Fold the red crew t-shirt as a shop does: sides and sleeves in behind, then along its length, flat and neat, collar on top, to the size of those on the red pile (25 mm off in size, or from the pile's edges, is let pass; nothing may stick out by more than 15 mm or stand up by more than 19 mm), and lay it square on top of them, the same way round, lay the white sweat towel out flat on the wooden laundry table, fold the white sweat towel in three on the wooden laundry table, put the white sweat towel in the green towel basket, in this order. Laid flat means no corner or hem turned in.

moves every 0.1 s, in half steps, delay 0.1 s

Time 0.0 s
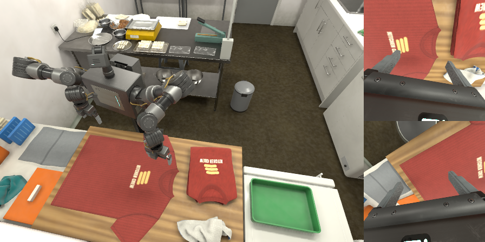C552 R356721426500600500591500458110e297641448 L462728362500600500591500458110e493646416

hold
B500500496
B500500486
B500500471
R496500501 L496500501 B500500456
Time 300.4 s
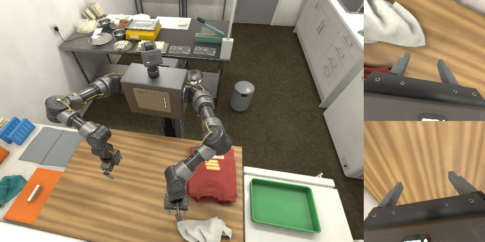C552 R399747359500600500522500597110e352658393 L484761301497597476400499509067e529667353

L509504488498512499500
L504502495
L501500496
hold
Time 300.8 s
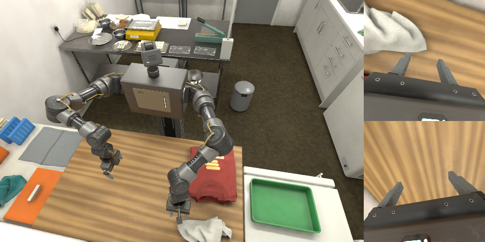C552 R399747359500600500522500597110e352658393 L486762299495597475402500518064e531669353

hold
hold
L499504497500504500500
L498508495503510499500
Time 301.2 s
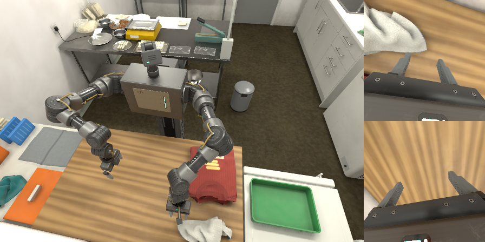C552 R399747359500600500522500597110e352658393 L486762299495597475402500518064e531669353

L497514490505518498500e489518494
L496520488508522496500e486526493
L497528486510528497500e480532491
L497532486510532495500e474536490
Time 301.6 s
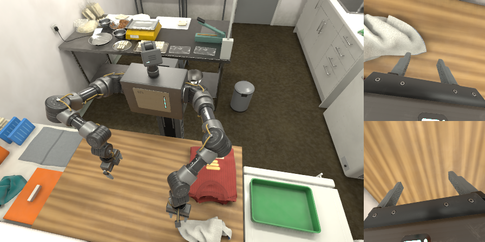C552 R399747359500600500522500597110e352658393 L485765297494597478404500528064e529672352

L498538487510532495500e474542490
L497540490508528496500
L498542493505518498500
L498540495
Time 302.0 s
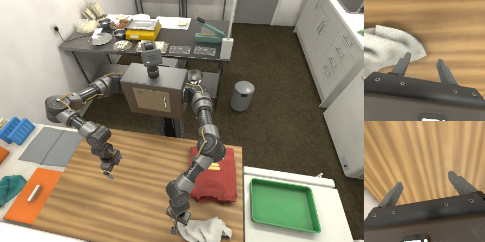C552 R399747359500600500522500597110e352658393 L485772294493599487412500548064e524679350

L499538497
L501532498
L500526500
L500516500
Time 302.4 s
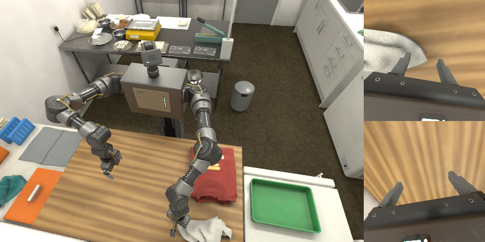C552 R399747359500600500522500597110e352658393 L484780294493599488414500551064e521685349

L500508500
hold
hold
hold
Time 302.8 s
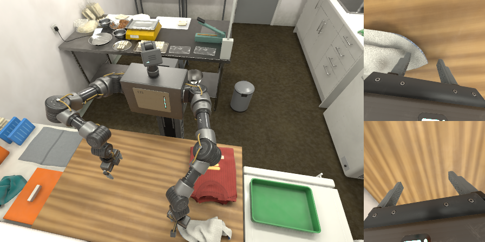C552 R399747359500600500522500597110e352658393 L484782293493599488414500551064e520687349

L500502500
L500506500
L500510500
L500512500
L500510500
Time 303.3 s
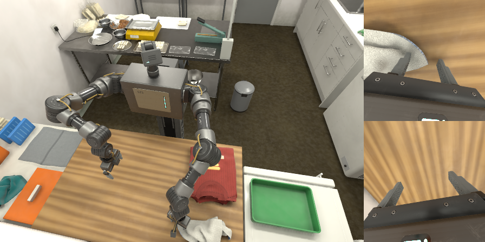C552 R399747359500600500522500597110e352658393 L484783293493599488414500550064e520687349

L498508499
hold
L500504500
L500504500
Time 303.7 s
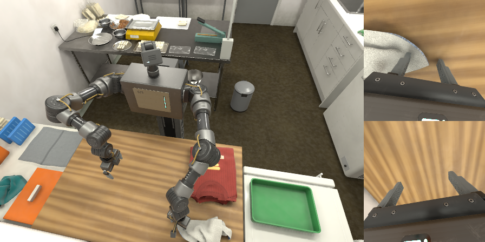C552 R399747359500600500522500597110e352658393 L484785293493599487414501551064e520689349

hold
L502504501500500500492
L505504498
L508504496501500503488
L508504496
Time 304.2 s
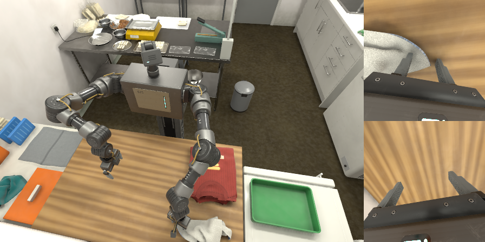C552 R399747359500600500522500597110e352658393 L485785293494599487414501550049e520689349

L508504496502500501492
L510504495
L508504495500500500492
L510504495
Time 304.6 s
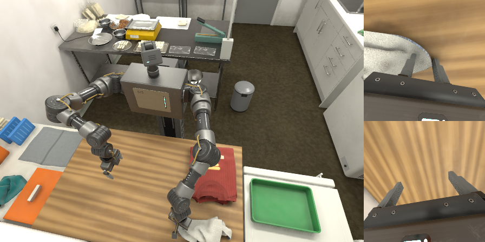C552 R399747359500600500522500597110e352658393 L486785292493599488414501551033e520689349

L508504496500500500492
L510504495
L508506496502500501493
L510504495
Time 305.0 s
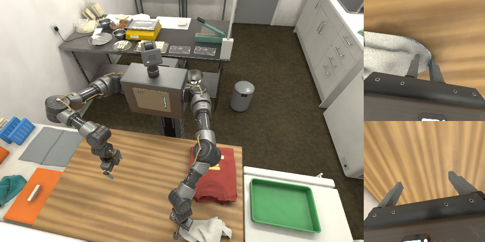C552 R399747359500600500522500597110e352658393 L488785291493599487414501551017e520689349

L508504496500500500493
L510506495
L510506495500500500495
L512504496
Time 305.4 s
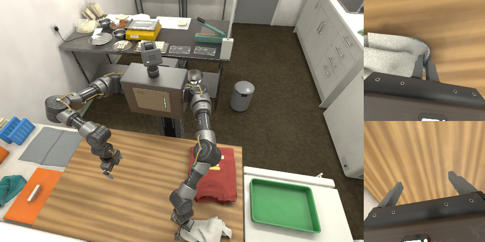C552 R399747359500600500522500597110e352658393 L489785290493599487414500551004e521689349

L508504496
L505506498
hold
L502504501500500500490
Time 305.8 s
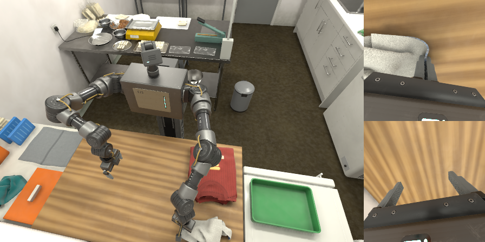C552 R399747359500600500522500597110e352658393 L490785290493599488414500551003e521690349

hold
hold
hold
R500494500 L502498501
R500482500e500482500 L502486501e500486500
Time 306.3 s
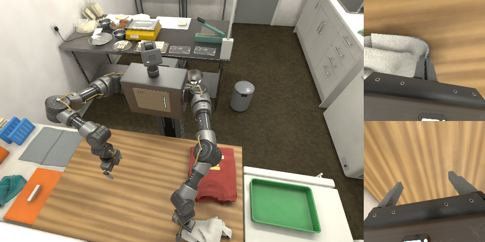C552 R399747359500600500522500597110e352658393 L490785290493599487414500551003e521690349

R500466500e500466500 L503470499e498470499
R500454500e500454500 L502456501e498454499
R499446502e499450502 L501446503e500448500
R500442500e501446503 L499440502e502444501
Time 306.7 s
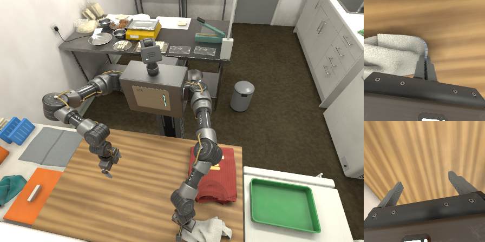C552 R399741359500600501522500597110e352653393 L491780289493599488414500551003e521684349

R500448500e502450501 L500446500e500450500
R500452500e500452500 L500452500e500452500
R500454500e500454500 L500454500e500454500
R500456500e500456500 L500456500e500456500
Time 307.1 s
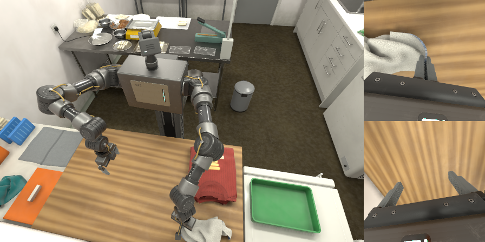C552 R399730359500600500522500597110e352642394 L490769290493599488414500551003e522674349

R499456502e500458500 L500456500e500458500
R499456502e500458500 L500456500e500458500
R500458500e500458500 L500458500e498458499
R500458500e501458498 L500458500e500458500
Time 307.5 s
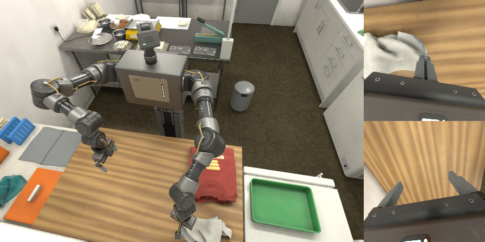C552 R398721359500600500522500597110e352634394 L490760290493599488414500551003e522665349

R500456500e501456498 L500456500e500456500
R500452500e500452500 L500452500e500452500
R500456500e500454500 L501454503e500454500
R502462501e501460498 L499462502e498460499
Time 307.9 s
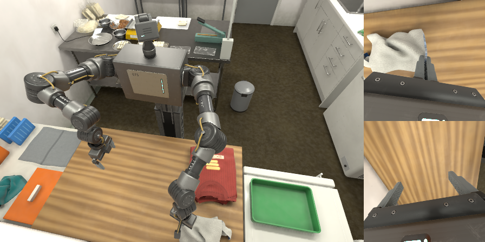C552 R398712359500600501522500597110e352625394 L491751289493599488414500551003e522656349

R500474500e501470496 L500474500e496470499
R500488500 L500488500
hold
hold
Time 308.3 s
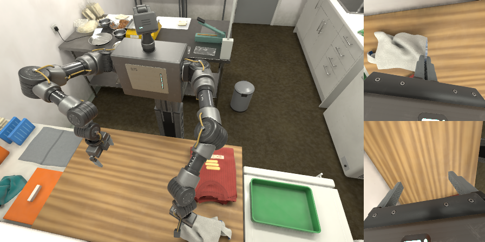C552 R399707359500600500522500597110e352618393 L491745290493599488414500551003e521650349

hold
hold
hold
hold
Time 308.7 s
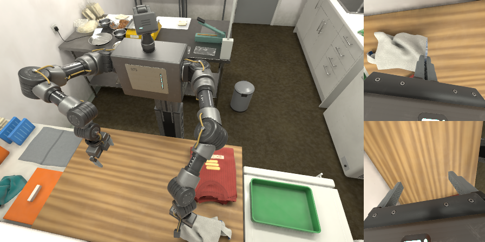C552 R399707359500600500522500597110e352619393 L491745290493599488414500551003e521650349

L497494501
L496486501497500501500
L493478502e515494499
L490470503495500502500e523488500
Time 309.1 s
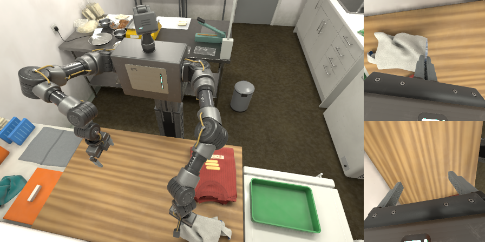C552 R399707359500600500522500597110e352619393 L490744290493599487414500551003e522649349

L488462504493500502500e527480501
L486452503492500504500
L483446507492500504500
L478440507490500505500
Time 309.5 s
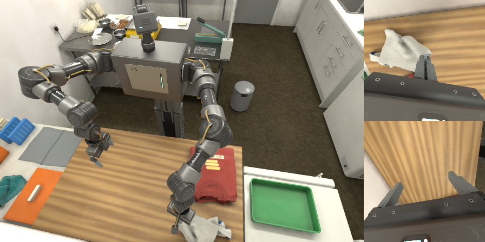C552 R399707359500600500522500597110e352618393 L488737290491598483414501551003e526646350

L478438509490500505500
L478438509490500505500
L478436509490500505500
L475436510490500505500
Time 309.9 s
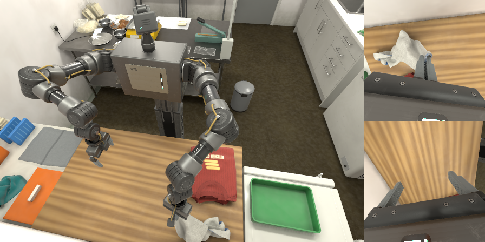C552 R399707359500600500522500597110e352618393 L484725292488596476414502550003e531638351

L474438512490500505500
L476438513490500505500
L475436510490498505500
L474438512494496506500
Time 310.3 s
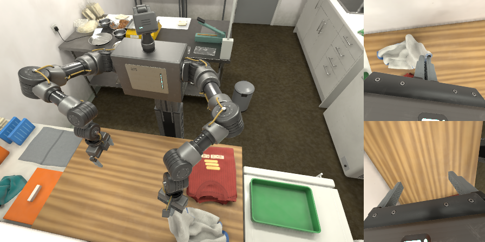C552 R399707359500600501522500597110e352618393 L479713294485594469413503550003e535631353

L473438516495496507500
L474438518495494507500e502462511
L473438522497494508500e500460513
L472438524497492508500e497456514
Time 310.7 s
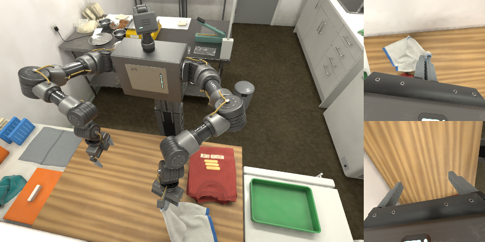C552 R399707359500600501522500597110e352618393 L474701296482592464412501547003e536625355

L471438528497492508500e497458514
L471438528497492508500e499460515
L472438530497494508500
L472438530497494509500
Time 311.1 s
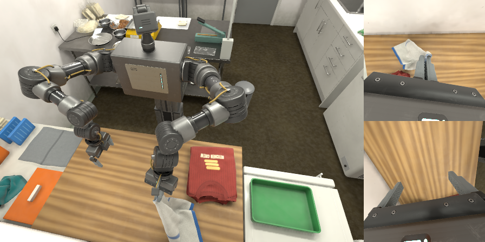C552 R399707359500600500522500597110e352618393 L468688302479590461410497543003e536616358

L473440533497492509500
L473440533497492508500
L473440533499492508500
L474440535502492507500
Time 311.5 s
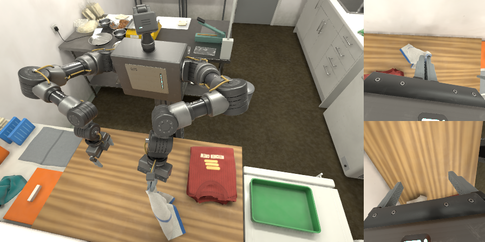C552 R399707359500600501522500597110e352618393 L463676308476587458408493539003e535610361

L476440536504492508500
L477442541505492508500
L478442543505492508500
L477442545505494508500e493460525
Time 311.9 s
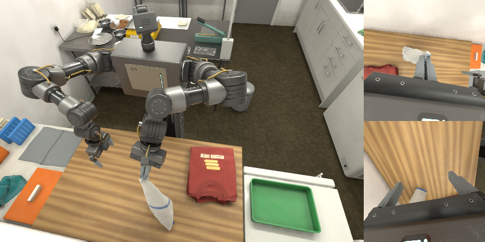C552 R399707359500600500522500597110e352618393 L458664315473587458407487533003e534604364

L479444548505494508500e494454530
L480444548505492508500e494458528
L481448546505492508500e496466524
L483456541506494506500e495466526
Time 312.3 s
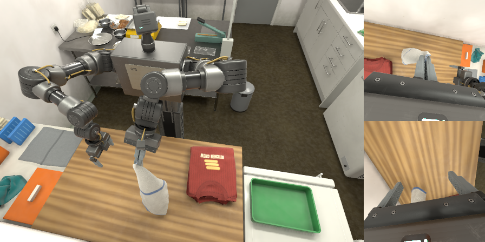C552 R399707359500600500522500597110e352618393 L453653324470587460406481528003e533595369

L488466534504496506500e496464528
L490470528505496504500e499470525
L494476523503496503500
L494482517503498503500
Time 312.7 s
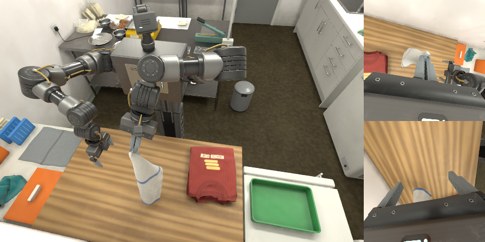C552 R399707359500600500522500597110e352618393 L451646331468587462406477524003e532589374

L497492509
hold
hold
hold
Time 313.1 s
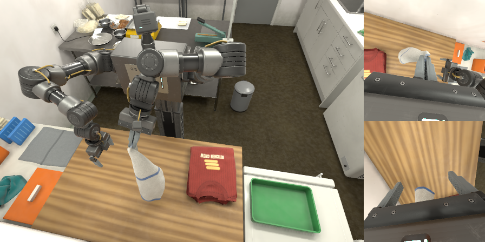C552 R399707359500600500522500597110e352618393 L450643334468587463406475523003e532588375

hold
hold
hold
hold
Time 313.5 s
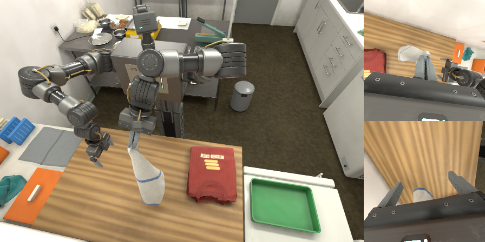C552 R399707359500600500522500597110e352618393 L450643334468587463406475523003e532588375

L500498500
hold
hold
hold
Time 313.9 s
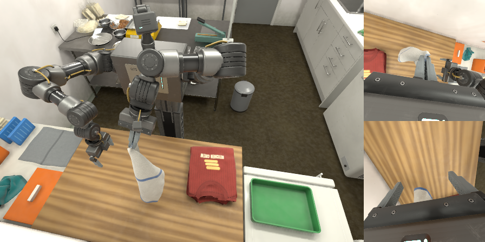C552 R399707359500600500522500597110e352618393 L450643334468587463406475523003e532588375

hold
hold
hold
hold
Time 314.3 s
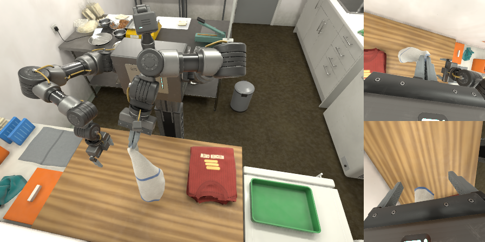C552 R399707359500600500522500597110e352618393 L450643334468587462406475523003e532588375

hold
hold
hold
hold
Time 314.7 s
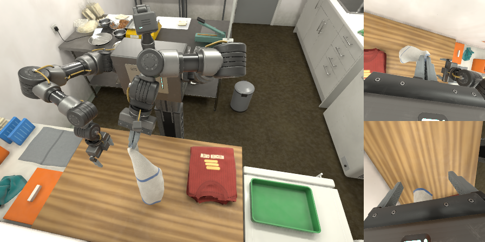C552 R399707359500600500522500597110e352618393 L450643334468587462406475523003e532588375

hold
hold
hold
hold
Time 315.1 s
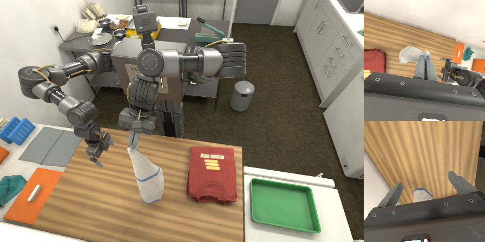C552 R399707359500600500522500597110e352618393 L450643334468587462406475523003e532588375

hold
hold
hold
hold
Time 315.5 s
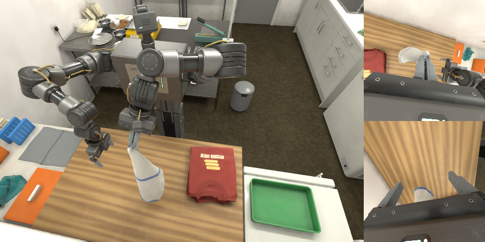C552 R399707359500600500522500597110e352618393 L450643334468587462406475523003e532588375

hold
hold
hold
hold
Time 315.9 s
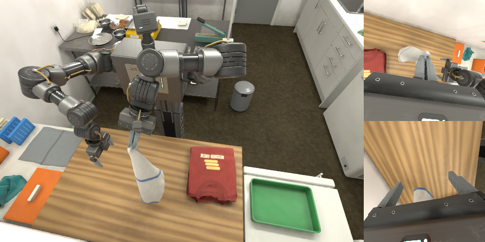C552 R399707359500600500522500597110e352618393 L450643334468587462406475523003e532588375

hold
hold
hold
hold
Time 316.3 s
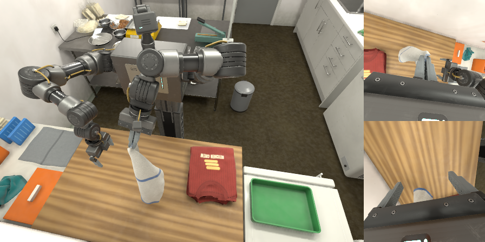C552 R399707359500600500522500597110e352618393 L450643334468587462406475523003e532588375

hold
hold
hold
hold
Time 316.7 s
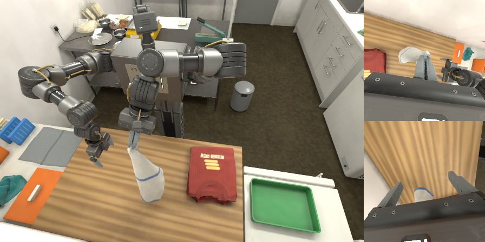C552 R399707359500600500522500597110e352618393 L450643334468587462406475523003e532588375

hold
hold
hold
hold
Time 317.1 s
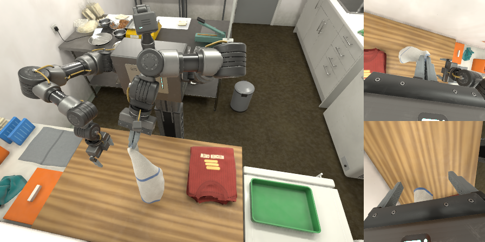C552 R399707359500600500522500597110e352618393 L450643334468587462406475523003e532588375

hold
hold
hold
hold
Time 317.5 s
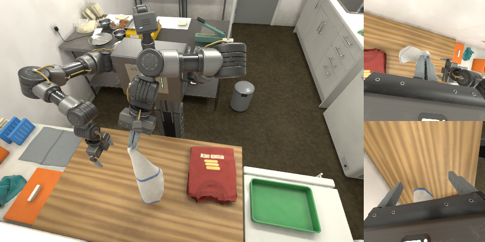C552 R399707359500600500522500597110e352618393 L450643334468587462406475523003e532588375

hold
hold
hold
hold
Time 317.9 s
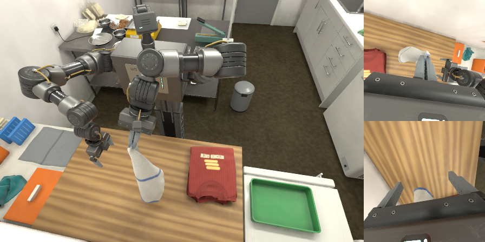C552 R399707359500600500522500597110e352618393 L450643334468587462406475523003e532588375

hold
R500500500499500496500
R500500500499500491500
R500500500497500486500
R503500499495500483500
R503500497496498477500
